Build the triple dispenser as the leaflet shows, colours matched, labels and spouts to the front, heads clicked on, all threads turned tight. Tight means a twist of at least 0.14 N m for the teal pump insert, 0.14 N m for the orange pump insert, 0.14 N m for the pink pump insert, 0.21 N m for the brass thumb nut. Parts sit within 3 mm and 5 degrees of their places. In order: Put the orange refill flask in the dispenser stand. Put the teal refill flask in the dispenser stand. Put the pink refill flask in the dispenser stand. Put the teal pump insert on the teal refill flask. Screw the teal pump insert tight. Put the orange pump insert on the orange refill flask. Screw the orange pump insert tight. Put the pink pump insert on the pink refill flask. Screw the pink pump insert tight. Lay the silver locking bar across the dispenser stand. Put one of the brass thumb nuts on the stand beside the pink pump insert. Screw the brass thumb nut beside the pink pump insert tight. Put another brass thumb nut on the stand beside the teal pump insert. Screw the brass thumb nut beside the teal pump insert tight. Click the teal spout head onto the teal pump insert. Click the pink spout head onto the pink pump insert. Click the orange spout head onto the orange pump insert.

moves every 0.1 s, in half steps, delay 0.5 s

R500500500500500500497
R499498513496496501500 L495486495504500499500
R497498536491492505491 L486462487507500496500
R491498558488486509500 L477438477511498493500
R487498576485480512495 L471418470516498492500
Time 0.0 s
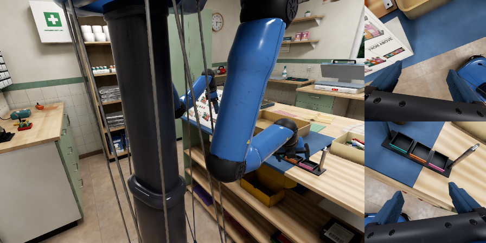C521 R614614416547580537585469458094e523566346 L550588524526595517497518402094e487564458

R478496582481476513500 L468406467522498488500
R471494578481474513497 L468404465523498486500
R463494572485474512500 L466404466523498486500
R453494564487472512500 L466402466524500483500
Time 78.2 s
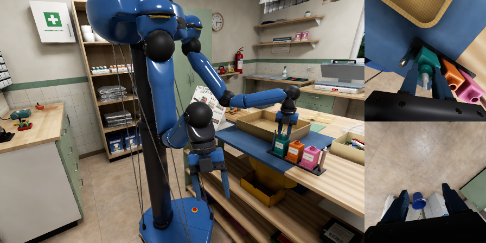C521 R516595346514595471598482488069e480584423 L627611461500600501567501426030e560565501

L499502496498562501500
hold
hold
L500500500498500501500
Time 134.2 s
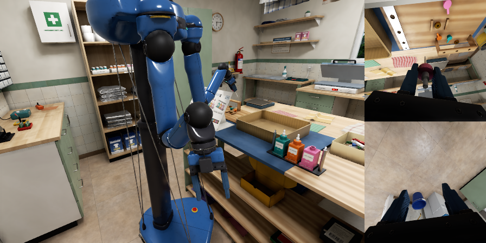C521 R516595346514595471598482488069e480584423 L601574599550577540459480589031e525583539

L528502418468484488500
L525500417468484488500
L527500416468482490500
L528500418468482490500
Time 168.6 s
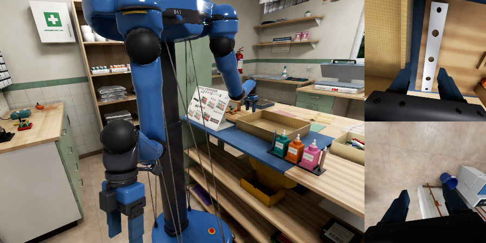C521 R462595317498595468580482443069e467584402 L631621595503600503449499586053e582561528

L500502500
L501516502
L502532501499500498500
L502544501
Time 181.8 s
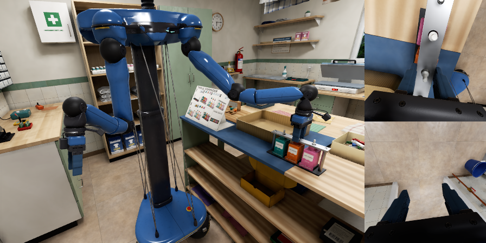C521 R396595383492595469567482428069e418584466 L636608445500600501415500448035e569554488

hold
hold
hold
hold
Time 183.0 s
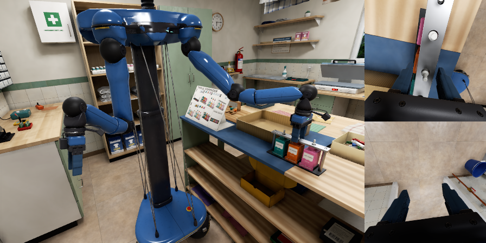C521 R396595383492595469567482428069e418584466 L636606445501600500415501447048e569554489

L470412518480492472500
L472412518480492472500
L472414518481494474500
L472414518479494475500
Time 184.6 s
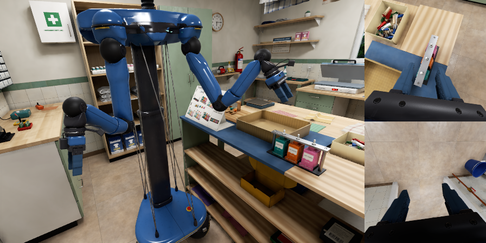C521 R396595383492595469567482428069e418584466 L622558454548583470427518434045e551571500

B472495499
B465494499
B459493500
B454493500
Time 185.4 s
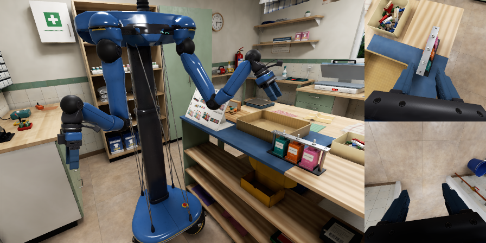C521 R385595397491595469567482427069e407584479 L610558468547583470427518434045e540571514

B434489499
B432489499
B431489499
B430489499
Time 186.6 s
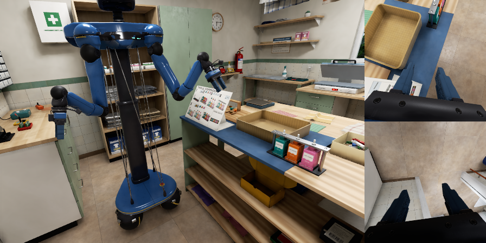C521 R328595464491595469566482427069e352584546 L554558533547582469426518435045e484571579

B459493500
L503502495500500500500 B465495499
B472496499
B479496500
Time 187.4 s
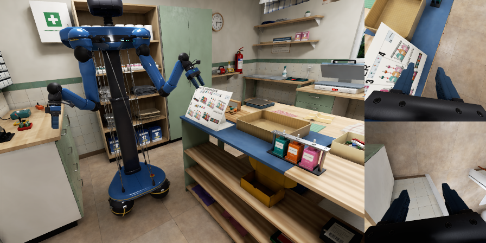C521 R301595497491595469566482427069e325584578 L527558565547582469426518435045e458571611

B497512500
B495518500
B493523500
B492528500
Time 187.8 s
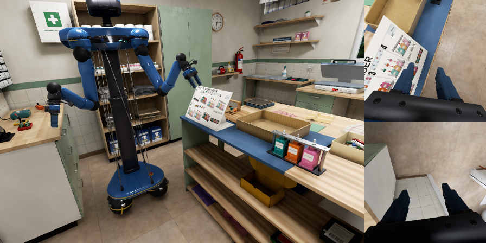C521 R298595500491595469566482427069e322584581 L525558568547582469426518435045e455572614

B490533500
B489538499
B488541499
B488544500
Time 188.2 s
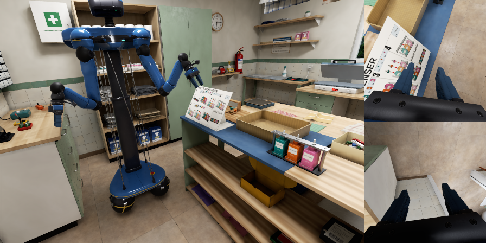C521 R304595504491595469566482427069e327584587 L530558573547582469426518435045e461571620

B487547500
B486549499
B485550499
B485551500
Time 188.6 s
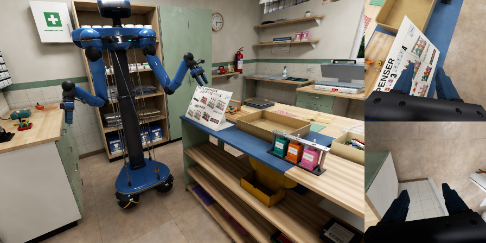C521 R315595517491595469566482427069e339584599 L542558585547582469426518435045e472571632

B485551500
B486550500
B486549500
B487547500
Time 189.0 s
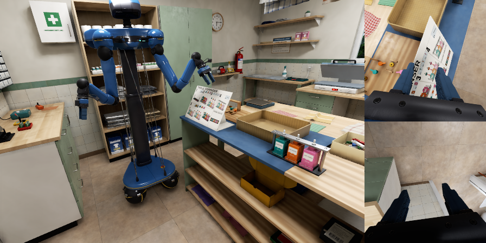C521 R331595533491595469565482427069e354584615 L557558601547582469426518435045e488571648

B488543499
B489540499
B489536500
B490532500
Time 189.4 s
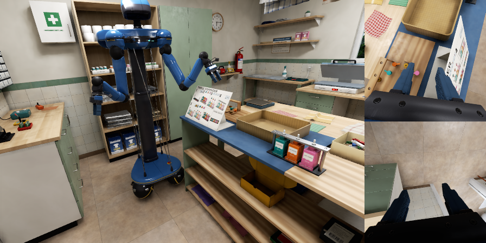C521 R347595550491595469565482427069e371584632 L574558618547582469426518435045e504571664

B492527500
B494522500
B496516500
B497511500
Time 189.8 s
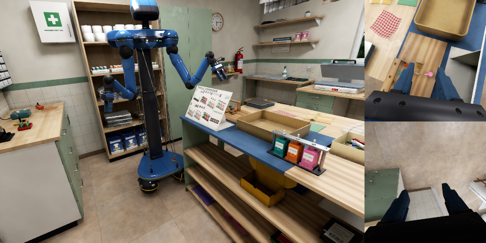C521 R360595564491595469565482426069e384584646 L587558631547582469426518435045e517571678

hold
hold
hold
hold
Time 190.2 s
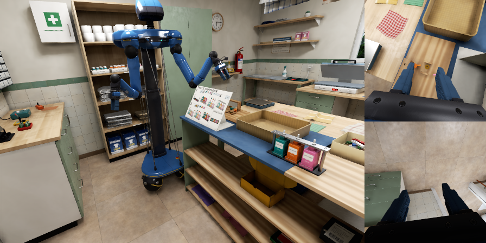C521 R368595572491595469565482426069e391584653 L594558639547582468426517435045e524571685

hold
hold
L506524500503500505500
L507550496507500511500
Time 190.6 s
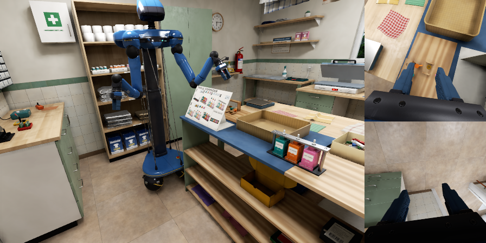C521 R368595572491595469565482426069e392584654 L595558639547582469426518435045e525571686

L508574492510500516500
L511590489513500519500
L513596488514500521500
L514596490514500521500
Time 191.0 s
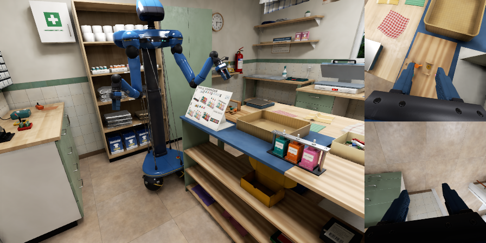C521 R368595572491595469565482426069e392584654 L595560639546583469426517435045e525572686

L514596492514500521500
L512596493514500521500
L512596491514500521500
L512594491513500519500
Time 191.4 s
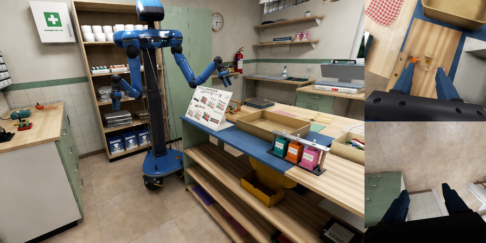C521 R368595572491595469565482426069e392584654 L598579637533592478423513437045e524572686

L512594491513500519500
L514592490513500519500
L512576493510500516500
L509554494507500512500
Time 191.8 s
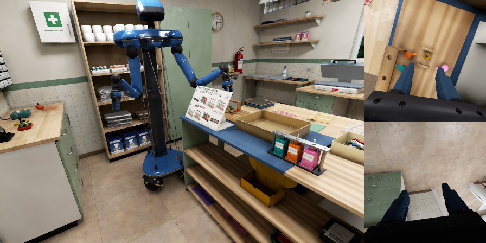C521 R368595572491595469565482426069e392584654 L601601635517598489422506438045e528569684

L503528497
hold
hold
hold
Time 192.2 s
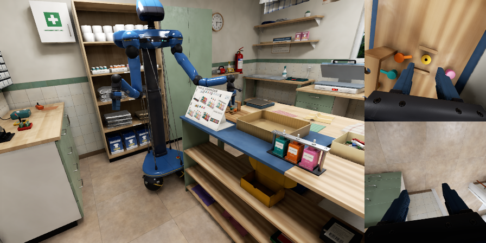C521 R368595572491595469565482426069e392584654 L603621633503600499421501438045e535562679

L498512501
L498528499
L498536499
L498536499
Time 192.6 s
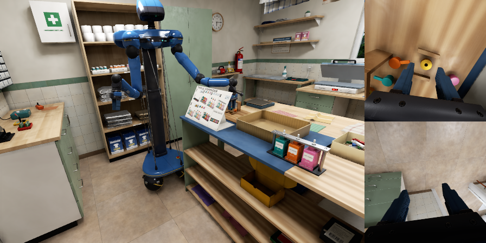C521 R368595572491595469565482426069e392584654 L604624633500600500421500438045e538560677

L498530501
L500520500500500500500
L500508500
hold
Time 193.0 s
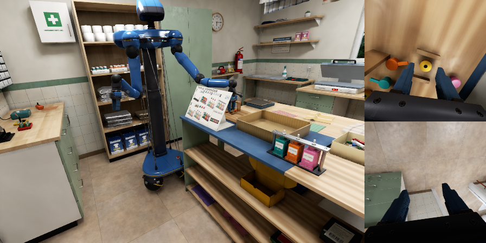C521 R368595572491595469565482426069e392584654 L603630633500600500421500438045e538560677

L498500501500500500460
L500500500500500500460
L500500500500500500460
L500500500500500500463
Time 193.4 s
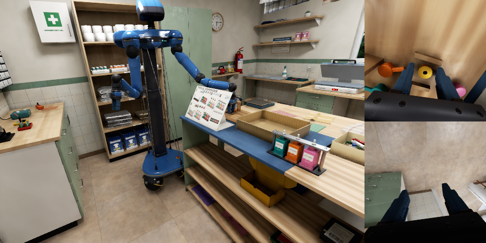C521 R368595572491595469565482426069e392584654 L603634632500600500421500438045e539559676

hold
hold
hold
hold
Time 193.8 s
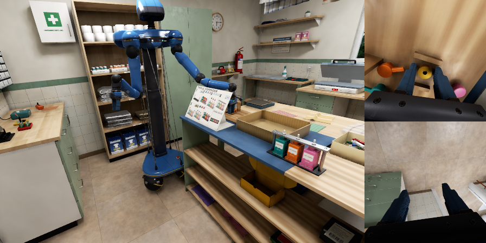C521 R368595572491595469565482426069e392584654 L603634632500600500421500438026e539559676

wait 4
L500502500
hold
hold
L501480502
L499458502497500497500
L498434509494500491500
L493416519492498486500
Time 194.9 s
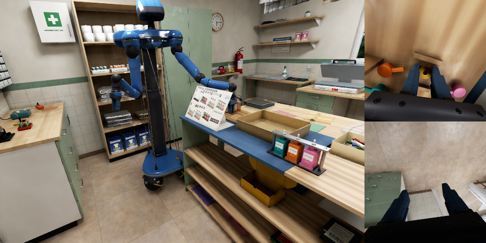C521 R368595572491595469565482426069e392584654 L603634632500600500421500438026e539559676

L490406523491498482500
L488402526489498480500
L491400527488498478500
L491402527488498476500
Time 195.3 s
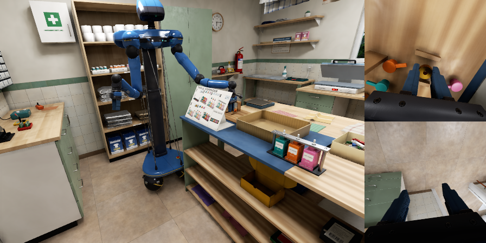C521 R368595572491595469565482426069e392584654 L603626633503600498421501438026e535563679

L491402527488498476500
L491400527486498479500
L491398527486498479500
L491398529488498478500
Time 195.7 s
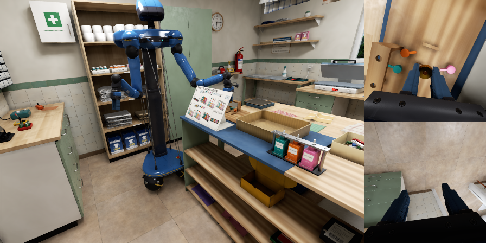C521 R368595572491595469565482426069e392584654 L600605639519598489423508437026e526571687

L491396529488498478500
L491398527488498478500
L492414523489498480500
L494434518492498486500
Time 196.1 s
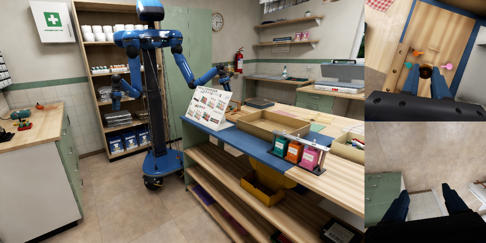C521 R368595572491595469565482426069e392584654 L598583645535591479426514435026e521575691

L499460511495500491500
hold
L500498500
hold
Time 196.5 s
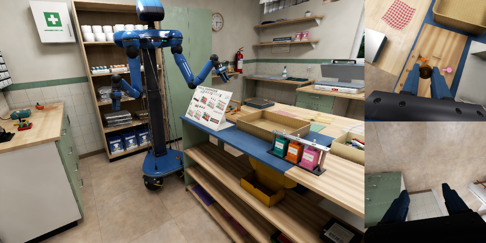C521 R368595572491595469565482426069e392584654 L596562650550582472429520432026e522575692

hold
B502496499
B505489499
B509479498
B513470496
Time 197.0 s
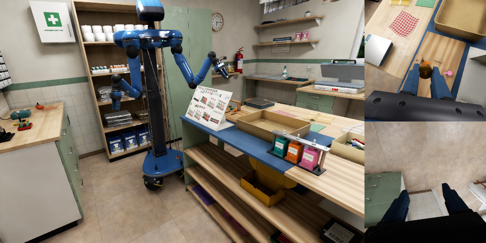C521 R368595572491595469565482426069e392584654 L596557652553580470430521432026e523574692

B516462495
B519456495
B522450494
B525445493
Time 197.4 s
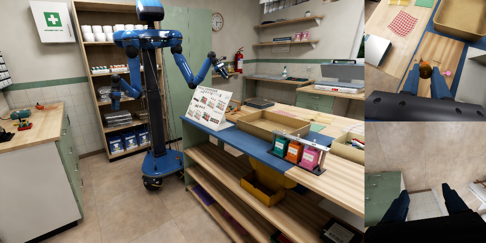C521 R365594569491594469565482426069e389584650 L593557648552580470430520432026e520574688

B526441493
B526440493
B526439493
B526440493
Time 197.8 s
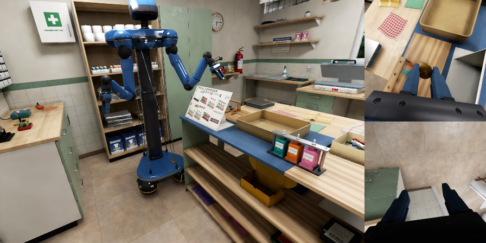C521 R350595553490595469564482425069e375584634 L579557628552580469429521433026e507574669

B525442493
B524446493
B521452494
B518458495
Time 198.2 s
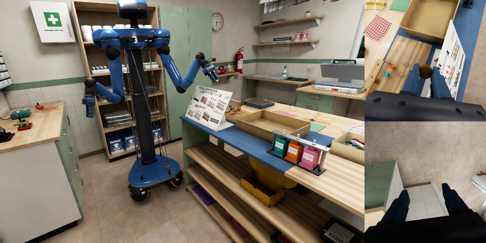C521 R329595531490595470562482424069e356584612 L560557601552580468427521435026e489574644

B515466496
B512474497
B508482498
B504491499
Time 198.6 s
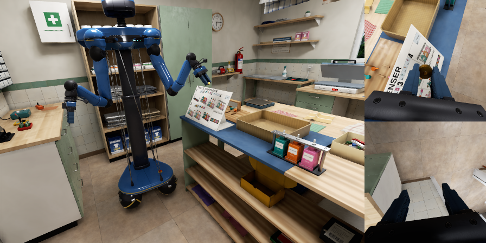C521 R309595512489595470561482422069e339584592 L541557577551580467426521436026e472574622

hold
B503502499
B505503499
B508503500
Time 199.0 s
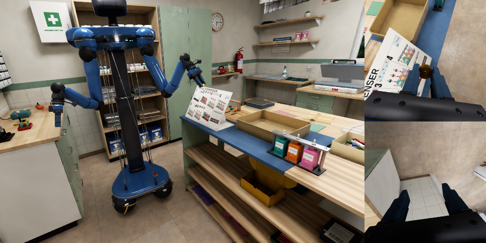C521 R300596502489595470560482422069e330584583 L532557565551580467425521437026e463574611

B510503500
B513504499
B515505498
B518506498
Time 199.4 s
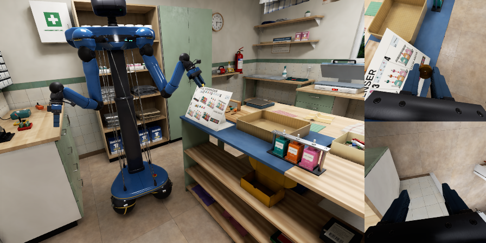C521 R300595502489595470560482422069e330584581 L533557565551579466425521437026e464574610

B520507499
B522507499
B524508498
B526509498
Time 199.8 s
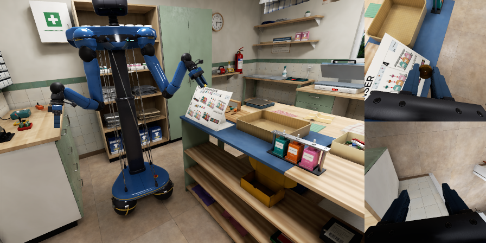C521 R304595497489595470559482422069e334584577 L537557559551580467425521437026e467574605

B528509498
B529510497
B531511497
B533511498
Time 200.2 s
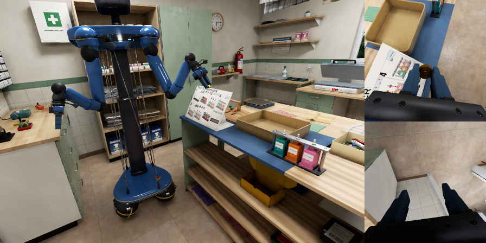C521 R311595491488595470559482421069e341584570 L544557551550580466425521438026e474574597

B535511498
B536512497
B537513497
B538513497
